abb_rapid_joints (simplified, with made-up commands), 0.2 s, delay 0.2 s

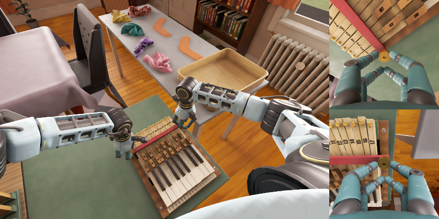R joints 39 47 -57 86 60 -84 114, 455 -288 84, -8 -1 -100, 14 -99 0, 22, tips 18 -20 130, 19 19 131, -19 7 128, -19 -6 127. L joints 82 2 -122 75 -93 60 -132, 440 -5 85, 3 7 -100, -87 49 0, 20, tips 21 18 130, 19 -18 131, -19 -7 127, -19 6 127. Torso joints 836. Base. Camera 118 -36 729, 56 -25 -79, -41 -91 0
T_ROB_R: MoveAbsJ [38.6,47.0,-57.3,86.2,59.9,-84.0,113.7], v10, fine, tool0;
T_ROB_R: g_MoveTo 21.9;
T_ROB_R: Set_thumb [17.8,-19.5,130.5];
T_ROB_R: Set_index [18.6,18.6,131.0];
T_ROB_R: Set_middle [-18.6,7.3,127.5];
T_ROB_R: Set_ring [-18.6,-6.3,127.5];
T_ROB_L: MoveAbsJ [81.9,2.3,-122.0,75.0,-93.2,59.8,-132.5], v10, fine, tool0;
T_ROB_L: g_MoveTo 20.2;
T_ROB_L: Set_thumb [21.0,18.1,129.8];
T_ROB_L: Set_index [18.6,-18.3,130.7];
T_ROB_L: Set_middle [-18.6,-7.0,126.7];
T_ROB_L: Set_ring [-18.6,6.5,126.5];
Set_torso [836.5];
Set_base [0.0,0.0,0.0];

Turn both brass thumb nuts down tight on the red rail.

T_ROB_R: MoveAbsJ [38.4,47.4,-57.1,86.6,59.9,-83.7,113.6], v10, fine, tool0;
T_ROB_R: g_MoveTo 39.1;
T_ROB_R: Set_thumb [18.9,-26.1,130.4];
T_ROB_R: Set_index [18.6,29.6,130.1];
T_ROB_R: Set_middle [-18.6,24.9,130.5];
T_ROB_R: Set_ring [-18.6,-24.6,130.4];
T_ROB_L: MoveAbsJ [82.1,2.3,-122.2,75.2,-93.5,60.0,-132.2], v10, fine, tool0;
T_ROB_L: g_MoveTo 40.9;
T_ROB_L: Set_thumb [18.6,30.6,130.8];
T_ROB_L: Set_index [18.6,-27.4,130.8];
T_ROB_L: Set_middle [-18.6,-23.9,130.0];
T_ROB_L: Set_ring [-18.6,24.5,129.8];
Set_base [0.4,0.3,0.1];
